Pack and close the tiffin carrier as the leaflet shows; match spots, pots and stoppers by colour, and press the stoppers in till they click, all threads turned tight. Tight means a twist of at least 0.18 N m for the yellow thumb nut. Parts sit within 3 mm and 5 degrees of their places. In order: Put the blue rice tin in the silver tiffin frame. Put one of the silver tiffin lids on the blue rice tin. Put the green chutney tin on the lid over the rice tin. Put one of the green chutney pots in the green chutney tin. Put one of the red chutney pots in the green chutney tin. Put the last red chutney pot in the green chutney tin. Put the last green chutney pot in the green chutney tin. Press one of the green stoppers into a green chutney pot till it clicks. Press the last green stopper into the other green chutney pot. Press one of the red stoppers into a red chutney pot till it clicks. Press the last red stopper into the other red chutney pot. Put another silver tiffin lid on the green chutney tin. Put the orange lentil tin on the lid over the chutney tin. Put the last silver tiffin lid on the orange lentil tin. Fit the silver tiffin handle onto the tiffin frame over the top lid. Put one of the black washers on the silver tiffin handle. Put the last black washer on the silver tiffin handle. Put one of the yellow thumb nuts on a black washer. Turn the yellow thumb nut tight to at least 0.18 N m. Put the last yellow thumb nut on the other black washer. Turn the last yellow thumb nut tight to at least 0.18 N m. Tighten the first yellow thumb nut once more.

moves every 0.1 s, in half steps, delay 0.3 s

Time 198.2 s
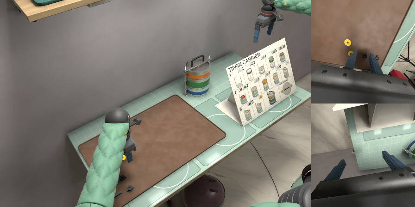C542 R633679571500600500422500438110e746645517 L455713406500600501557501418036e461651279

L498514496e496500509
L501502498e496500509
hold
hold
hold
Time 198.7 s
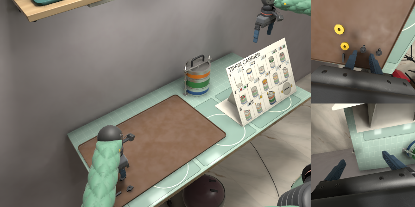C542 R633679571500600500422500438110e746645517 L449723397500600501557500418036e463655272

hold
L502496501
L503498502
hold
hold
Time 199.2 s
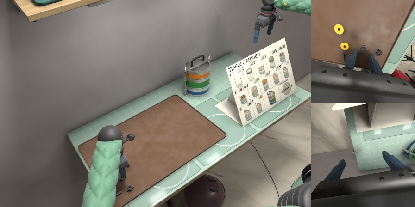C542 R633679571500600500422500438110e746645517 L450723397500600501557501418036e463654272

L501496498
hold
L500506497500498500500
L501526496
L502536494
L501534496
L500522497
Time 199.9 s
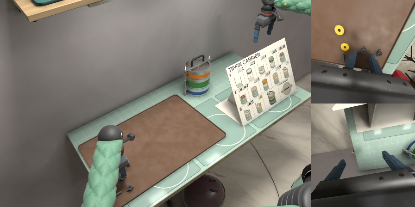C542 R633679571500600500422500438110e746645517 L450724398500600501558500418036e463654272

L501514498
L501508498
L501502498
L501500498500500500464
L501500498
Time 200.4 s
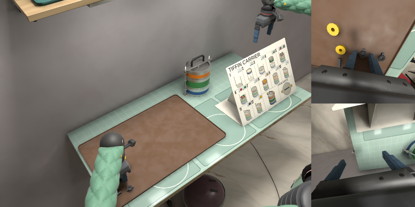C542 R633679571500600500422500438110e746645517 L450732397500600501558500418036e463656272

hold
hold
hold
hold
L507474507
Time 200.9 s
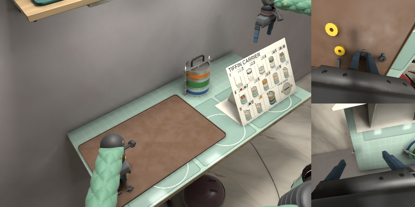C542 R633679571500600500422500438110e746645517 L450733397500600500558500418021e463657273

L516450519
L534442542
L551450566e477470577
L559458579e475460593
L560466580
L560468580
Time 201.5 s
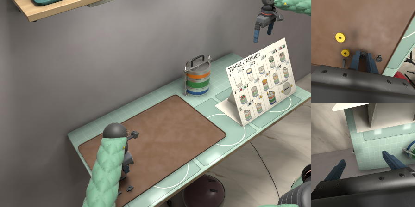C542 R633679571500600500422500438110e746645517 L455724404500600501558500418021e462655276

L562466582
L560466581
L559468579e492468603
L559470579
L560466581
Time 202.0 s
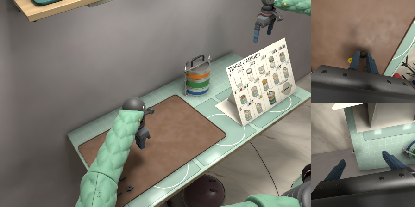C542 R633679571500600500422500438110e746645517 L471715427500600500558500418021e456646299

L561468579
L559468579e509472607
L559468579
L559466579
L557468578
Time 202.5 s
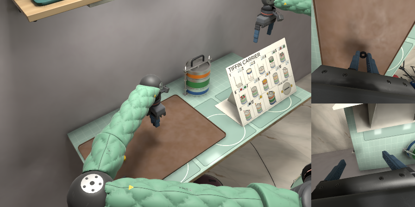C542 R633679571500600500422500438110e746645517 L487707450500600500558500418021e456638325

L559468579e524482604
L560468581e530480605
L559466579e534482603
L559466579e537486603
L559468579e539490600
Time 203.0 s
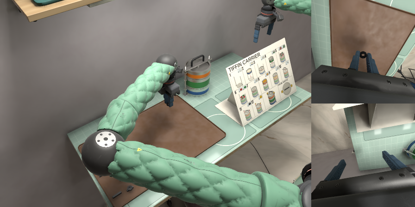C542 R633679571500600500422500438110e746645517 L503699472500600500558500418021e460631351

L558470577e543492598
L558468577e547492596
L559466579
L557468578
L557468578
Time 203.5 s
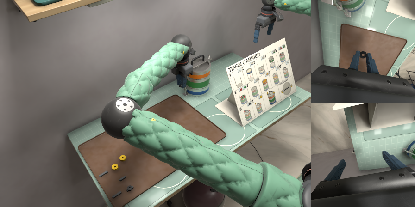C542 R633679571500600500422500438110e746645517 L520690495500600500558500418021e470625375

L558468577
L560468578e571496593
L559468579e577496592
L560470581
L559474579
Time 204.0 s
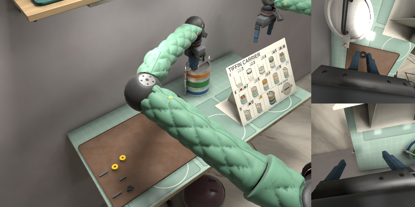C542 R633679571500600500422500438110e746644517 L536682518500600500558500418021e484622398

L560476581
L557482575
L551496566
L539510553
L523518529
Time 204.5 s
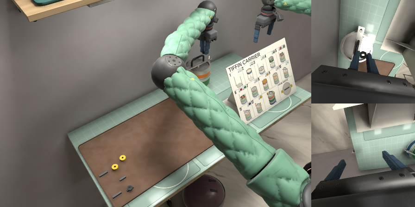C542 R633679571500600500422500438110e746644517 L551676539500600500558500418021e504621419

L509520509
L498514499
L498506496
L500502497
hold
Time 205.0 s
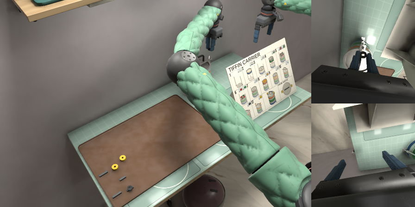C542 R633679571500600500422500438110e746644517 L560680551500600500558500418021e516624430

hold
hold
hold
hold
L499496494
L497494493
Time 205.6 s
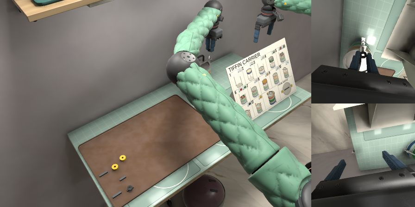C542 R634679571500600500422500438110e746644517 L560681551500600500558500418021e516625431

hold
hold
hold
hold
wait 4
L500518497
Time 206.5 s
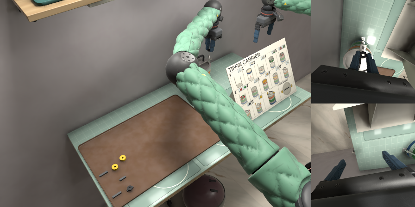C542 R633679571500600500422500438110e746644517 L559680551500600500558500418021e516625430

L500536497
L500536497e515528521
L500524497
L501512498
L501510496
hold
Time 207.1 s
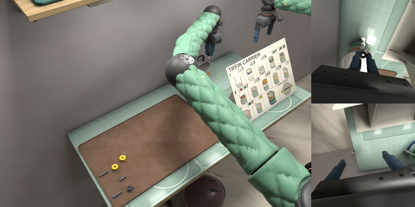C542 R633679571500600500422500438110e746644517 L559688551500600500558500418021e515627431

L498500496
hold
hold
L499506494
L499516494
L498516496
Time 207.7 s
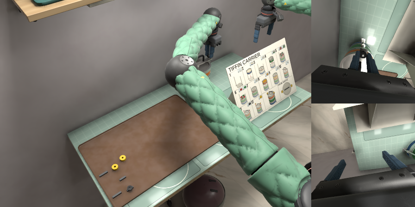C542 R633679571500600500422500438110e746644517 L559690551500600500558500418021e515629431

L498510496
hold
hold
L501496496
hold
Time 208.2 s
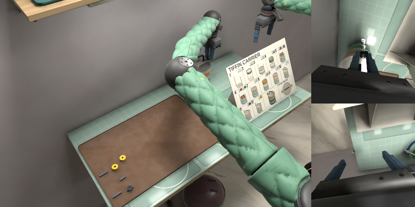C542 R633679571500600500422500438110e746644517 L559693551500600501558500418021e515630431

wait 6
L501496496500500500510
L501496496500500500508
hold
hold
hold
L500480497
L498452496
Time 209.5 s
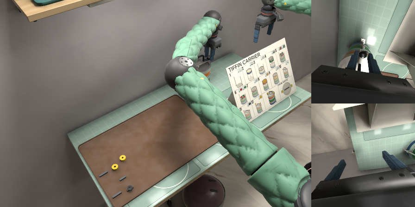C542 R633679571500600500422500438110e746644517 L560693551500600500558500418029e515630431

L490430480
L476420458
L461442435
L448476415
L440504405
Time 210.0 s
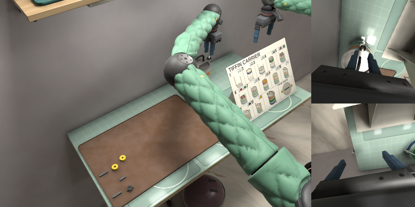C542 R633679571500600500422500438110e746644517 L558682549500600500558500418029e514626429

L443516405498500499507e432504436
L443520405
L445520406
L444522403
L444522403
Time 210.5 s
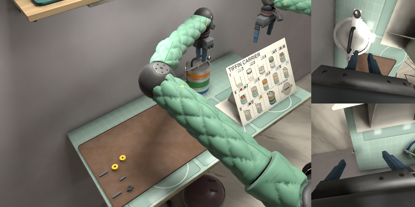C542 R633679571500600500422500438110e746644517 L544680525500600501558501418029e495620410

L443522405
L441522403e452514426
L443520407
L443520405
L445522406
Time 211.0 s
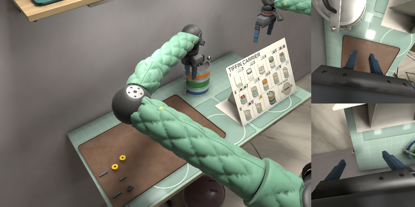C542 R633679571500600500422500438110e746645517 L528686500500600501558500418036e476623386

L443522407e466520421
L443522405
L446520407
L443522405
L444520407e480524414
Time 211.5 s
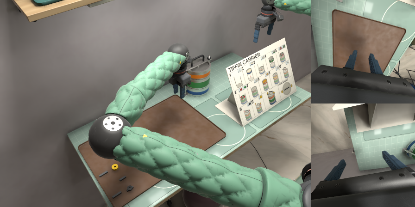C542 R633679571500600500422500438110e746645517 L513693475500600501558500418036e464626360

L443522405e484522409
L443522405
L443522405
L443522405
L443520407e501528410
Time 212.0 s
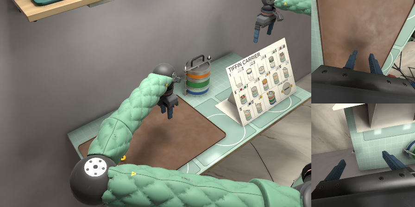C542 R633679571500600500422500438110e746645517 L497699449500600501558500418036e457632332

L443522405e505530405
L444520403e509534405
L443522405e513532406
L443522405
L445520406
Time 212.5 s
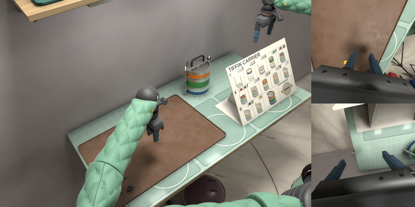C542 R633679571500600500422500438110e746645517 L482706424501600501558500418036e457641302

L443522405
L443524407499500502500
L449530417
L459540431
L472542453
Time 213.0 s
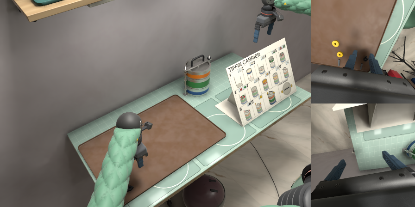C542 R633679571500600500422500438110e746645517 L468712401501600501558500418036e463652274

L488536479
L497522493
hold
hold
hold
